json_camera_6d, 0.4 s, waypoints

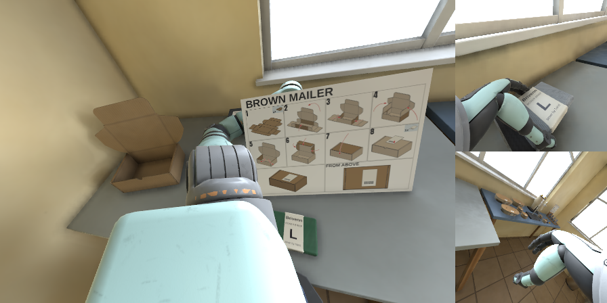R 410 289 -23, 32 47 82, 86 -51 -4, 53, tips 13 7 105, 17 72 105, 3 72 105. L 382 -143 640, 68 67 29, -46 70 -54, 81, tips 13 12 102, 17 -92 102, 3 -89 104. Base. Head 83 44. Camera 486, -22 -68 -70
{"right": {"position": [0.410, 0.289, -0.023], "rotation": [-0.402, -0.716, 0.570, 0.857, -0.514, -0.041], "gripper": 0.053, "thumb": [0.013, 0.007, 0.105], "index": [0.017, 0.072, 0.105], "middle": [0.003, 0.072, 0.105]}, "left": {"position": [0.382, -0.143, 0.640], "rotation": [0.568, -0.235, -0.788, -0.459, 0.705, -0.541], "gripper": 0.081, "thumb": [0.013, 0.012, 0.102], "index": [0.017, -0.092, 0.102], "middle": [0.003, -0.089, 0.104]}, "base": [0.000, 0.000, 0.000], "head": [1.449, 0.776]}

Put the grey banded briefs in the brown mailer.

{"right": {"position": [0.410, 0.289, -0.022], "rotation": [-0.402, -0.717, 0.570, 0.857, -0.513, -0.041], "gripper": 0.053, "thumb": [0.013, 0.006, 0.104], "index": [0.017, 0.072, 0.105], "middle": [0.003, 0.072, 0.105]}, "left": {"position": [0.374, -0.140, 0.636], "rotation": [0.554, -0.220, -0.803, -0.485, 0.698, -0.526], "gripper": 0.074, "thumb": [0.014, -0.001, 0.104], "index": [0.017, -0.078, 0.107], "middle": [0.003, -0.086, 0.104]}, "base": [0.000, 0.000, 0.000], "head": [1.449, 0.776]}
